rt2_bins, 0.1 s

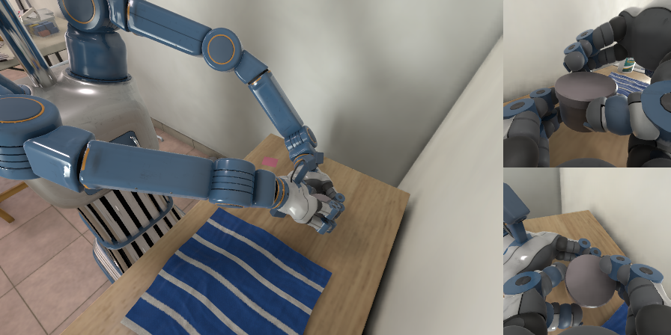R 693 213 105, 45 69 -57, 88 -44 16, 47, tips 0 -36 115, 15 24 114, -15 45 118. L 691 218 67, 67 -74 -7, -72 -67 17, 58, tips 0 40 116, 15 -41 118, -15 -40 118. Camera 785 -110 538, -45 52 -73, 76 65 0

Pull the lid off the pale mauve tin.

0 128 128 128 128 128 128 184 128 128 128 128 128 128 128 128 128 128 128 128 128 128 128 144 128 130 127 128 125 127 128 125 127
